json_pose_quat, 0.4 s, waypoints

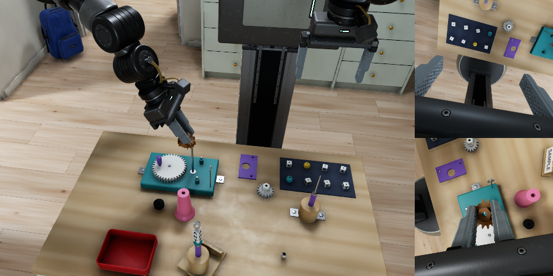R 482 -215 963, 6 49 -87, 99 -12 0, 21. L 449 84 1140, 0 0 -100, 0 -100 0, 110. Base. Camera 1091 -86 1554, -71 -9 -70, -12 99 0
{"right": {"position": [0.482, -0.215, 0.963], "rotation": [0.170, -0.724, -0.639, -0.194], "gripper": 0.021}, "left": {"position": [0.449, 0.084, 1.140], "rotation": [0.000, 1.000, 0.000, 0.000], "gripper": 0.110}, "base": [0.000, 0.000, 0.000]}

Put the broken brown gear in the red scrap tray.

{"right": {"position": [0.581, -0.259, 0.919], "rotation": [0.118, -0.861, -0.437, -0.230], "gripper": 0.011}, "left": {"position": [0.450, 0.084, 1.140]}}
